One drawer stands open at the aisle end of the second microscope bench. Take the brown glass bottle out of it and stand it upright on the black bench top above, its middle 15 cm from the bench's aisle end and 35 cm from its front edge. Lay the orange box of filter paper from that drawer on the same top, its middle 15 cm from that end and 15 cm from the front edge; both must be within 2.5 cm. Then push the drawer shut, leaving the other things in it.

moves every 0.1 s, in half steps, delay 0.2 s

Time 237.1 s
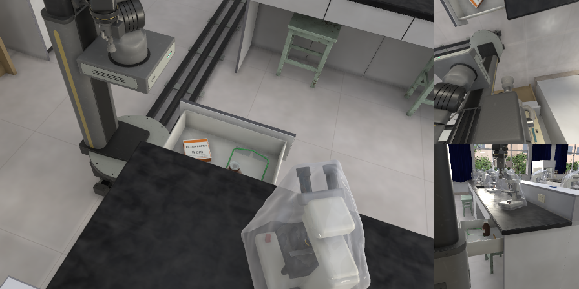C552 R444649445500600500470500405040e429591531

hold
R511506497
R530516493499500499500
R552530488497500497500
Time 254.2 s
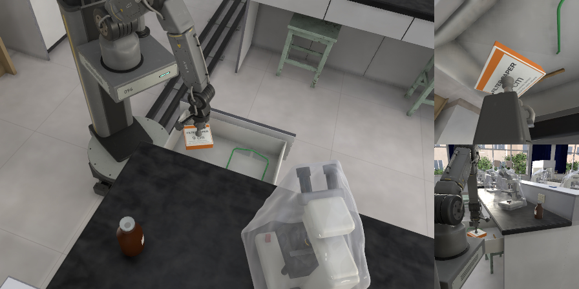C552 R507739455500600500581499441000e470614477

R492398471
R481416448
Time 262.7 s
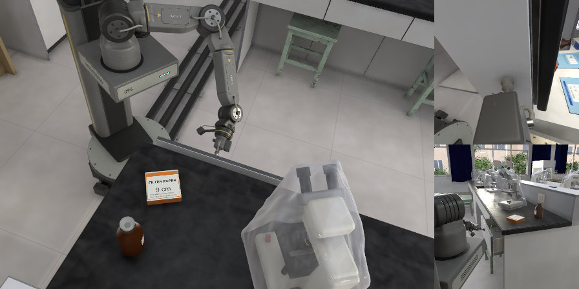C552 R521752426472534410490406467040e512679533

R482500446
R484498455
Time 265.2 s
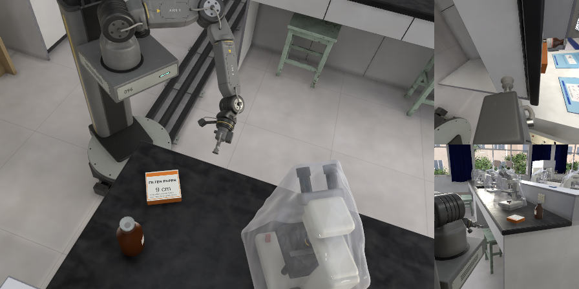C552 R523744434472534410490406467040e511671540

hold
hold
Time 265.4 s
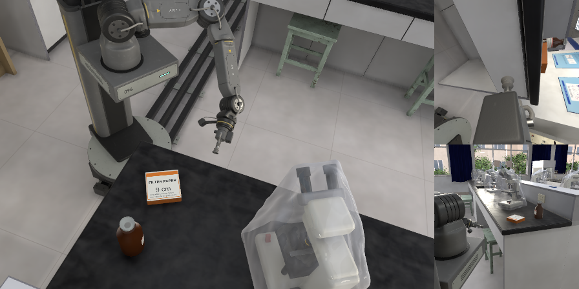C552 R523744434472534410490406467040e511671540

hold
hold
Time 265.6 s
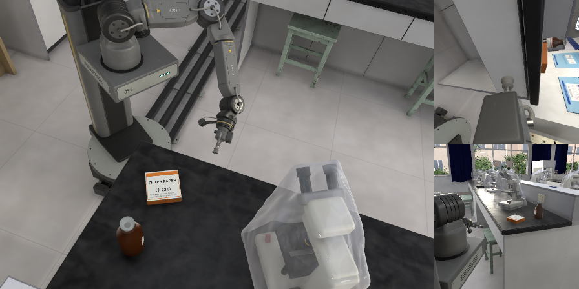C552 R523744434472534410490406467040e511671540

hold
hold
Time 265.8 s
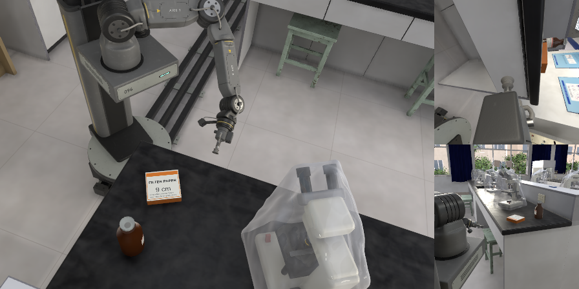C552 R523744434472534410490406467040e511671540

hold
hold
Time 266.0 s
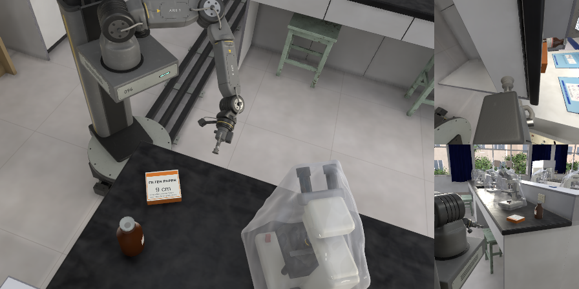C552 R523744434472534410490406467040e511671540

done
